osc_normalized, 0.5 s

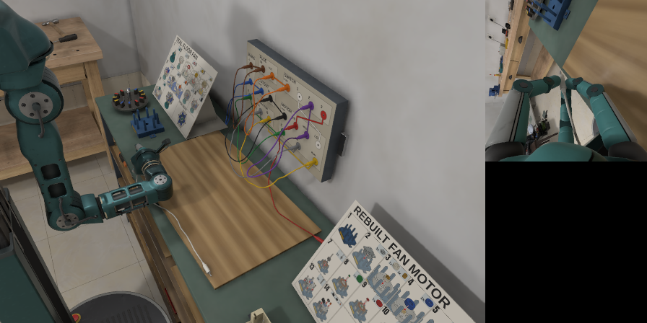R 313 229 921, -1 84 -54, 1 -54 -84, 5, tips 0 -19 151, 6 3 153, -6 3 153. Base. Camera 121 -834 1766, 38 67 -63, 88 -48 2

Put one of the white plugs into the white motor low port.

[0.067, -0.689, 0.198, 0.031, -0.043, -0.471, 0.91, 0.000, 0.000, 0.000, 0.000, 0.000, 0.000, 0.000, 0.000, 0.000, 0.000, 0.000, 0.000]
